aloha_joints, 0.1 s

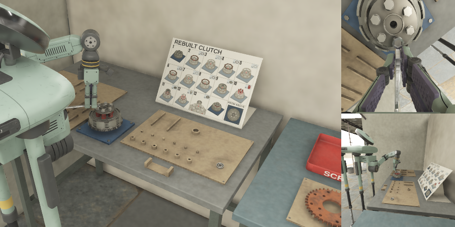R joints -90 108 62 123 52 107 -6, 505 124 122, -15 -4 -99, -59 -80 12, 10. Torso joints 584. Base. Camera -301 -855 856, 68 50 -53, 61 -79 3
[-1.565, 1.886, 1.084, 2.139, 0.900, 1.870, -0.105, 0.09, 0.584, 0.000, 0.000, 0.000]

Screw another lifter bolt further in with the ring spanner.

[-1.515, 1.896, 1.091, 2.134, 0.972, 1.899, 0.418, 0.00, 0.585, 0.000, 0.000, -0.001]
